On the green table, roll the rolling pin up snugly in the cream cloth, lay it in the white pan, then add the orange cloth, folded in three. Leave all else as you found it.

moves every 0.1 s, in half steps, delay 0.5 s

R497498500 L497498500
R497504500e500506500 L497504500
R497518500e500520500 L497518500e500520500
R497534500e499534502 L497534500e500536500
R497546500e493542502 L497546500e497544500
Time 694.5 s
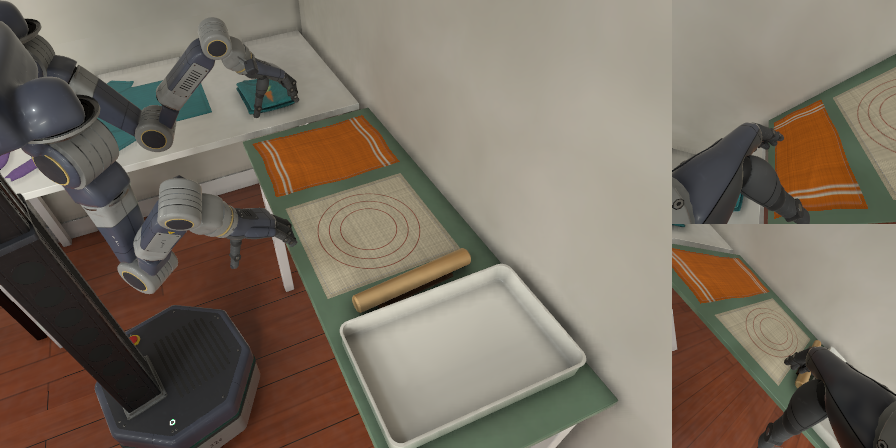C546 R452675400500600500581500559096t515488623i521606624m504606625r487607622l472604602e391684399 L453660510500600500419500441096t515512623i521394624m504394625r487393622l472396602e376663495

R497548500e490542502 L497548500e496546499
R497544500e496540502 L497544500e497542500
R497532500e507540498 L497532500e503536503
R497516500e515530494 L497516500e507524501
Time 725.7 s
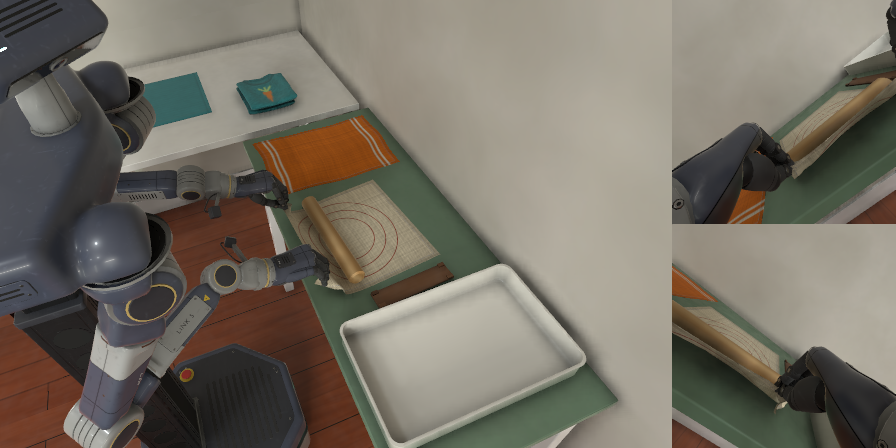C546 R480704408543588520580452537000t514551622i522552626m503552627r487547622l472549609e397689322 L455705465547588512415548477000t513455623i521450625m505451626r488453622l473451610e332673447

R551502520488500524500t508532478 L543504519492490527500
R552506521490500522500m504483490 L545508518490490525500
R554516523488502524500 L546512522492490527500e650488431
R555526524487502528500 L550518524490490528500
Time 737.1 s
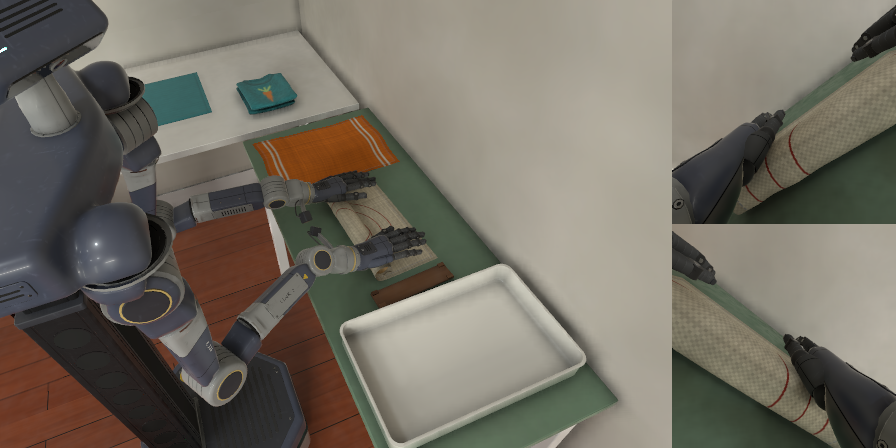C546 R523726430542588520580453537030t555603575i526643597m504653602r483645597l460622585e433698346 L499726480543588519420547463028t556396575i526357597m504350606r482355598l460377586e378698445

hold
R498502499t499501500 Lt500500499
hold
Rt501500500 L499502502
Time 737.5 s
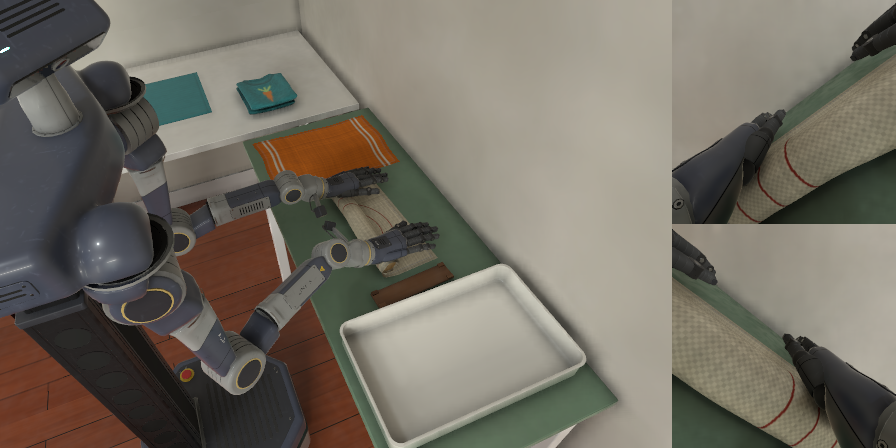C546 R530726434542589520580454538030t556603575i526643597m504653602r483645597l460622585e441697350 L506726484542589519420546462028t557397575i526357597m504350606r482355598l460377586e391698437

R497496500 L497496500
R490488497t499500500 L491490495
R473480489t497501500 L474482487
R454478478 L452480480
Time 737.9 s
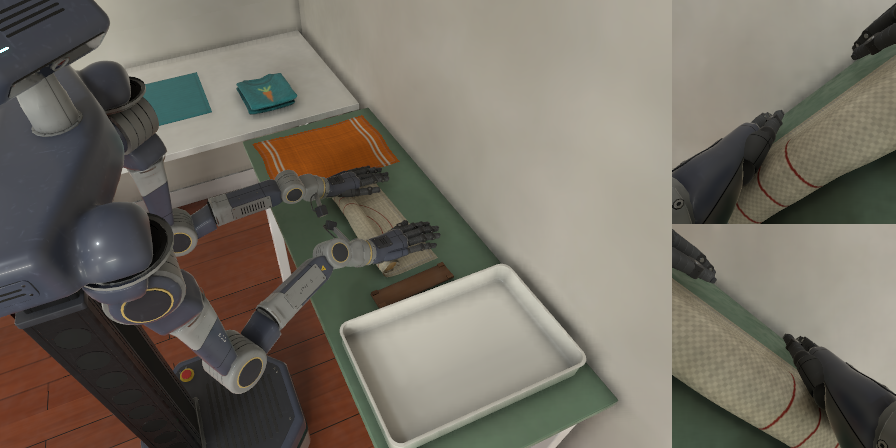C546 R531726434542589520580454538029t555604575i526643597m504653602r483645597l460622585e442697350 L507726485542589519420546462027t555396574i526357597m504350606r482355598l460377586e392698436

R431484468t499501500 L431484470
R416492464t502499500 L419492463
R413498461 L415498460
R419502463 L419504463
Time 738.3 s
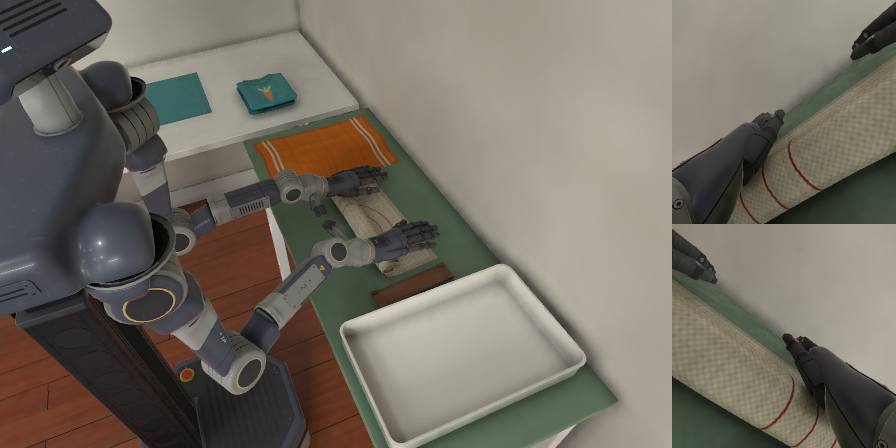C546 R529725434542589519580454538030t556604574i526643597m504653602r483645597l460622585e441697350 L505725484542589519420546462028t556396574i526357597m504350606r482355598l460377586e391698437

R436510471t499501500 L436510471
R457518481t500501500 L455518479
R478522490 L477522487
R491520495t501500500 L492520494
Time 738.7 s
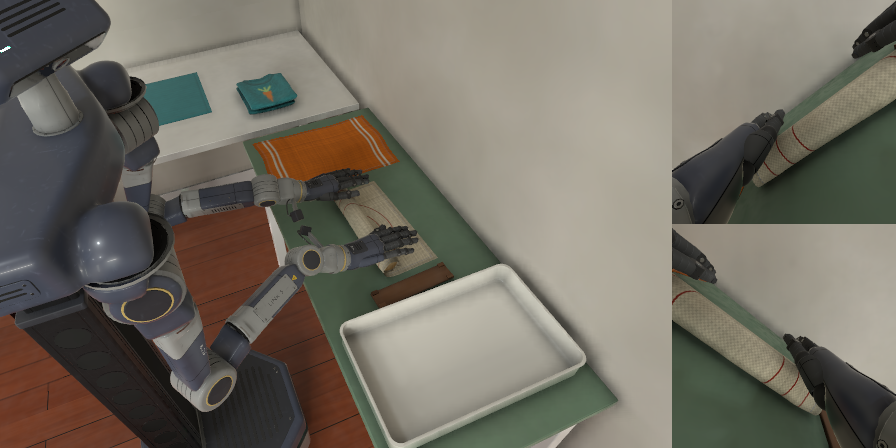C546 R514722426543588520580453538030t556604574i526643597m504653602r483645597l460622585e428699343 L490722477543588520420547463028t556396574i526357597m504350606r482355598l460377586e372697449

R498514499t501500500 L497516497m500501500
R498508499r500500501 L498512499
R498506499t499500500i500499502 Lm501499499
Rt501500500 Lm501498497
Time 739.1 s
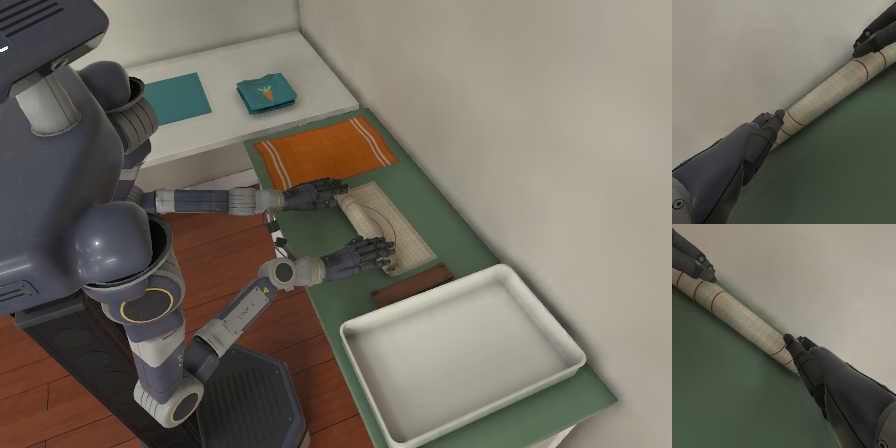C546 R501725421543588520580453538029t555604574i526643597m504653602r483645597l460622585e414697336 L478725472543588520420547463028t556396574i526357597m504350606r483355598l460377586e357691455

Rt499500500m500499501r500497503 Lm501498496
Ri500498503r499498502 Lm501499497
Rt499500500i500498502m500498502r499498502 Lm501500499
Ri500498503 Li501502503
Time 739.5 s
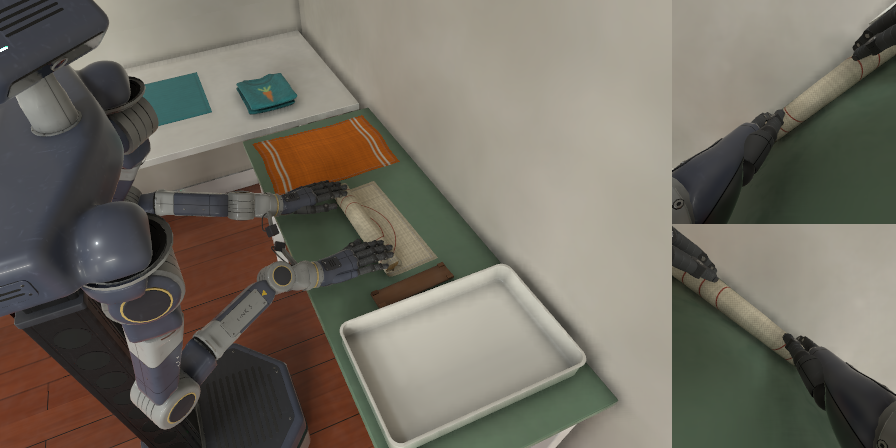C546 R501727420543588520579452538031t556604574i527645595m504654601r483647596l460622585e413697336 L478726471544587520421548463030t556396574i526357596m503346602r482355597l460377586e356690454

R503504500i501499501r500497503 L503506503m500500499
R513504506m500498503 L513506506m500500498
R528504513i500498502 L527508511i500502503m500500497r500501502
R545512518i500499501 L542514521m500500499
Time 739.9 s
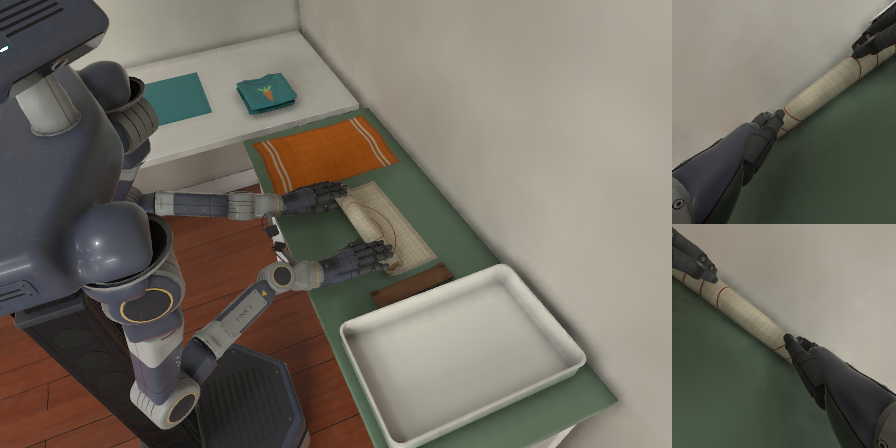C546 R501727420544588520579452538031t555604574i527645596m504654601r482646596l460622585e413697336 L478727471544588520421548463031t556396574i526355595m504345600r482354596l460377586e356690454

R506492502501500498500i500501499m500499501r500501500 L492488494500500497500i500502503m500501500r500501501
Ri500503496 L468486482i500505505m500503504r500499498
Li500502501
Li500500499m500502503r500498497
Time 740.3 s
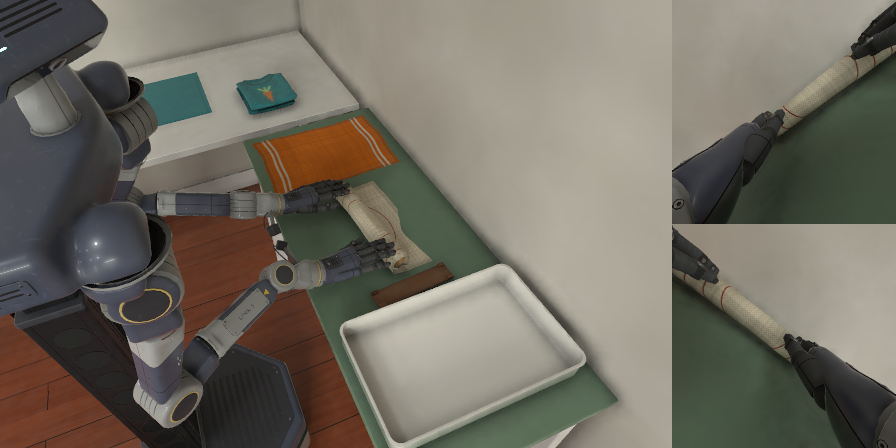C546 R503726421544587520579451537031t555604574i527644597m504655600r482645597l460622585e414697336 L480726472544587520421549463032t556396574i527355594m505344599r482354596l460377585e357691453

hold
R500496500 L500496500i500499499
R502490501 L502490501
R510484503 L512484502
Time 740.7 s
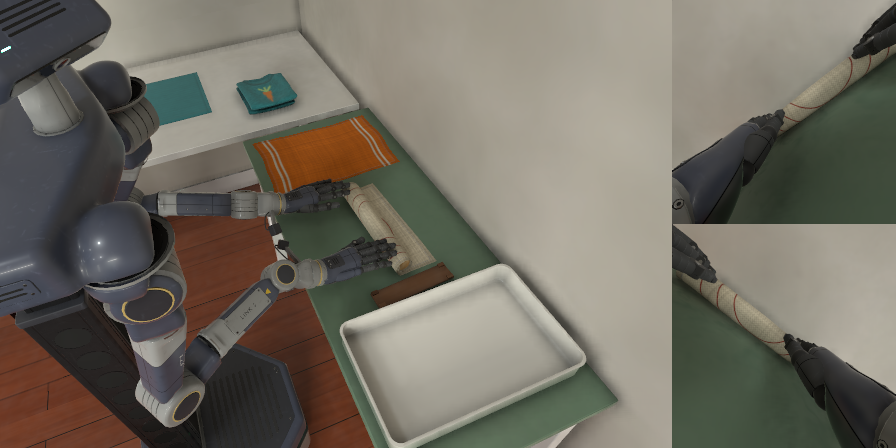C546 R503726421545587520579451537029t555604574i527642599m504653603r482645598l460622585e414697336 L480726472545587520421549463030t556396574i527358598m505346600r482357600l460377585e357691453

R529480505 L529480505
R551480510 L550480512500500503500
R569488517500500503500 L567486515
R571498516 L570496515500500503500
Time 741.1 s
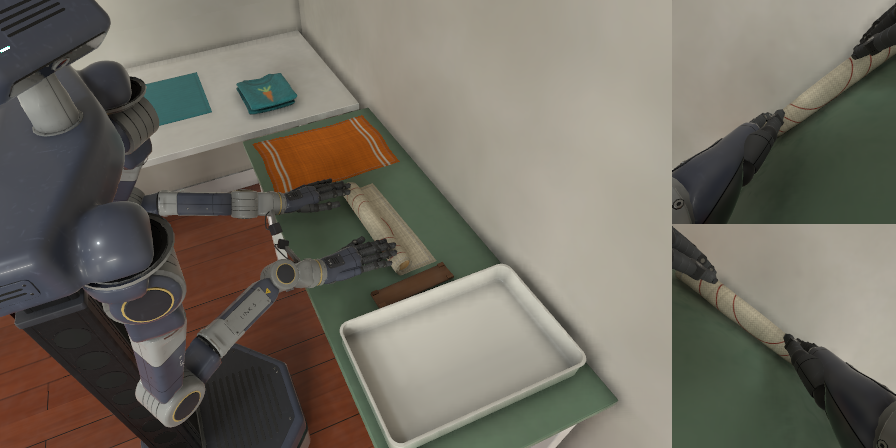C546 R503725421544587520579451537029t555604574i527642599m504653603r482645598l460622585e414697336 L480725472545587520421549463030t556396574i527357597m505347602r483358601l460377585e357691453

R555506511499500502500 L554506513
R533512506 L533512506500500500500
R513516503 L512516504
R500516500 L500516500
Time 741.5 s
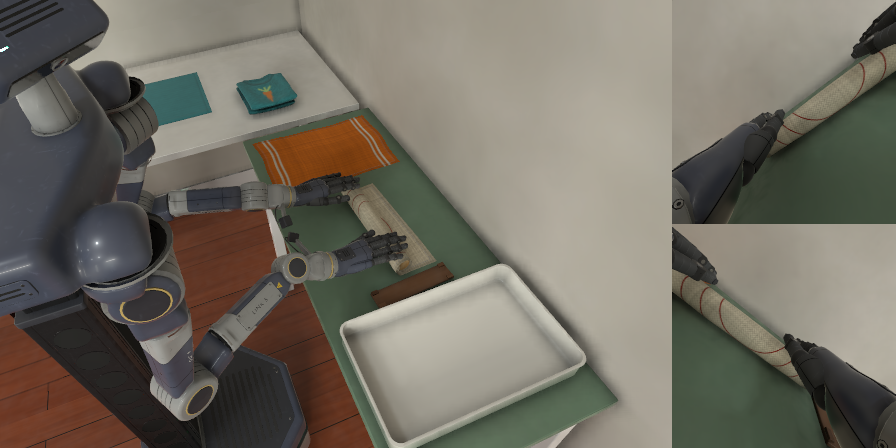C546 R512721424544587520579451537029t555604574i526642599m504653603r482645598l460622585e420698339 L488722474544588520420548463030t556396574i527357597m505347602r483358601l460377585e365694452

R497512500 L498510499
hold
hold
R498500499 L498500499
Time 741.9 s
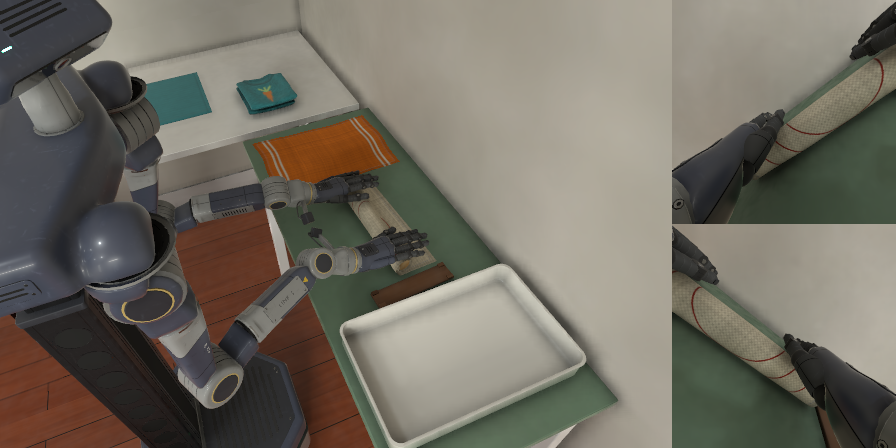C546 R523724426543588520580453538029t555604574i526642599m504653603r482645598l460622585e430699345 L499724477542588520420547463030t556396574i527357597m505347602r483358601l460377585e379698444

hold
hold
R498500499 Lt499500501
hold
hold
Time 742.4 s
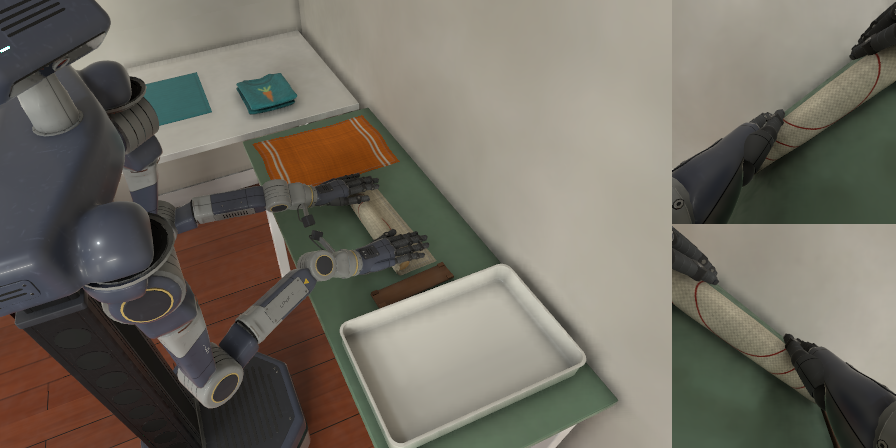C546 R523726427543588520580453537029t555604574i526642599m504653603r482645598l460622585e431698345 L499726477543588520420547463030t556396574i527357597m505347602r483358601l460377585e379698444

R498502499 L497502500
R498504499
Rt501500501 L500504500
L500504500
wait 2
R503504500 L502502501
R507504501t499499502 L506504505
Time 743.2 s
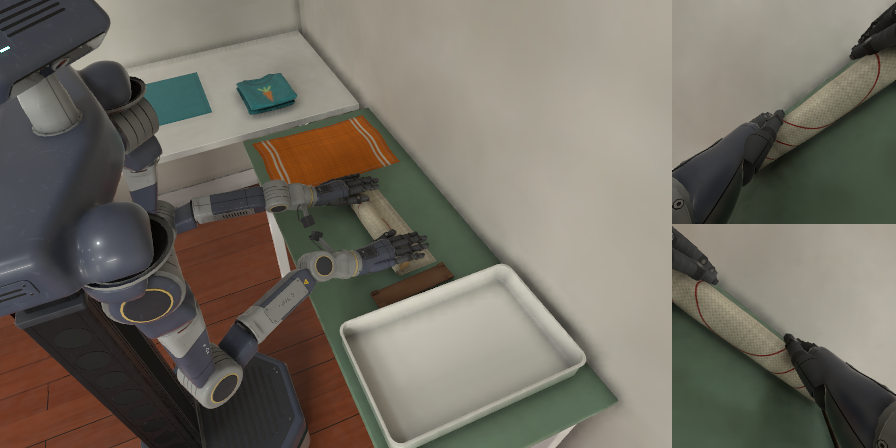C546 R522726427543588520580453537028t555604574i526642599m504653603r482645598l460622585e430698345 L499726477543588520420547463029t556396574i527357597m505347602r483358601l460377585e379698444

R515504504 L514506508
R528504510t499499502 L524506514
R537506514t499499502 L533508519t499501502
R542506515 L539508521
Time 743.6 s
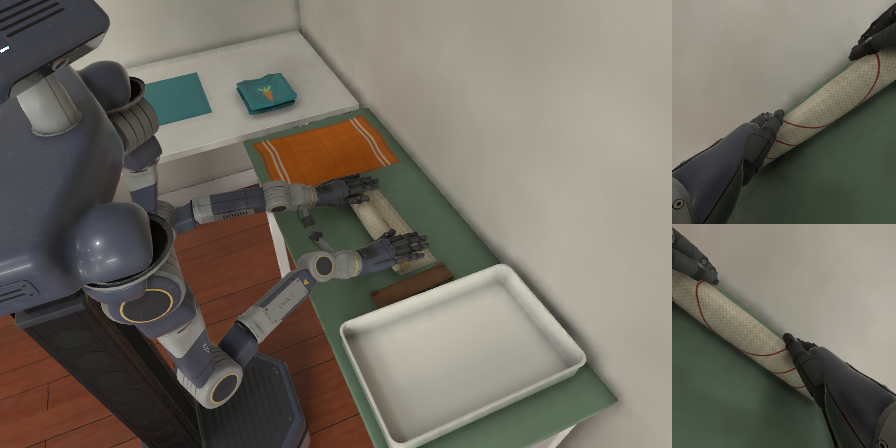C546 R522726427543588520580452537029t557604574i526642599m504653603r482645598l460622585e430698345 L499726477543588520420547463029t555396574i527357597m505347602r483358601l460377585e379698444

R542506518 L541508523t498501503
R542506518t499499501 L541508523t498501503
R540506517t499500501 L539508521t497500503
R541506520t499500501 L539508521t496500502
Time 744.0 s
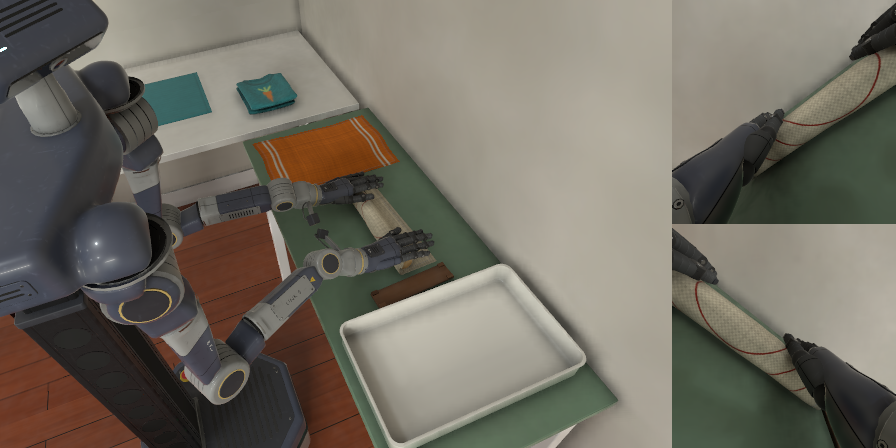C546 R527726429543588521580452537029t556604574i526642599m504653603r482645598l460622585e434698346 L504726479544588519420548463029t556396573i527357597m505347602r483358601l460377585e383698441

R541506520t499500500 L541508523
R542508518t498500500 L541508525
R542506518t499500500 L540510524t499500500
R539506519t499501500 L538510520
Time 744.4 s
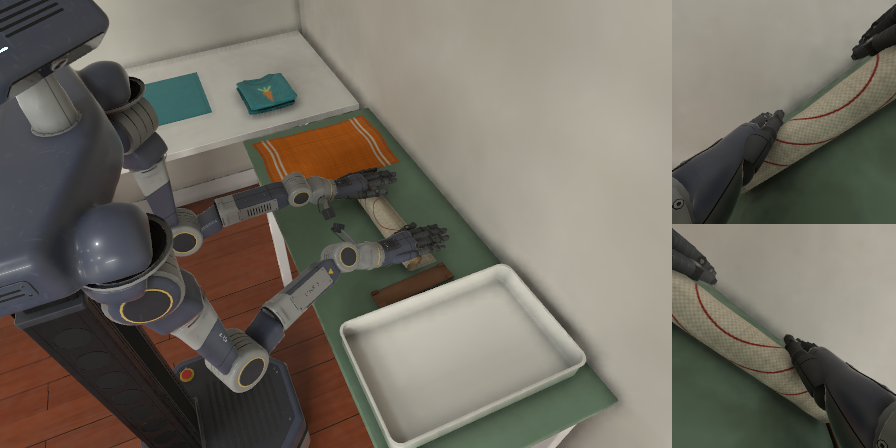C546 R537726433543588521580453537029t554604575i526642599m504653603r482645598l460622585e443696351 L513726483543588519420547463029t555396574i527357597m505347602r483358601l460377585e396698436

R533506516t499501499 L533510519t499499499
R524506512t500500499 L524508514
R515504507 L512508510
Rt501500500 L503508505
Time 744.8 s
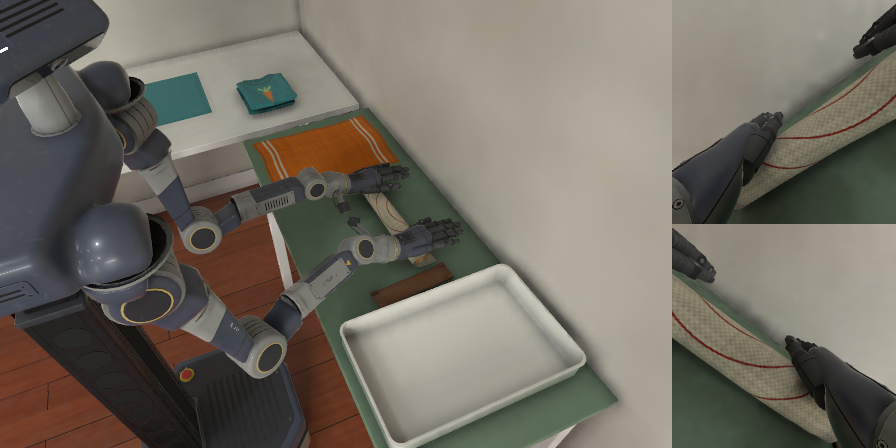C546 R546726437542588520580453537028t551604575i527642599m504653603r482645598l460622585e451693356 L522726487543588519420547463029t551396576i527357597m505347602r483358601l460377585e408696435

Rt499501500 Lt500500499
hold
Rt501500499
Lt501500500
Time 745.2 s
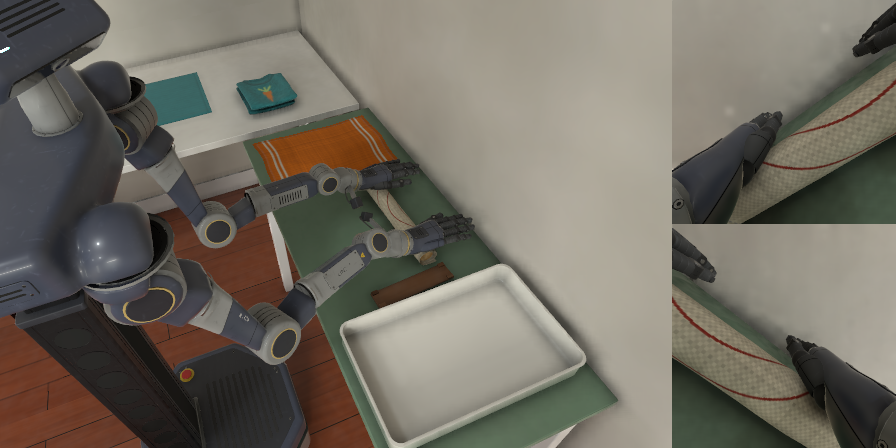C546 R553726440542588520580453537028t550605574i527642599m504653603r482645598l460622585e458689360 L529726491542589519420546463028t551395575i527357597m505347602r483358601l460377585e417693436

hold
hold
Rt500500501
Rt499500501 Lt499500500
Rt500500501
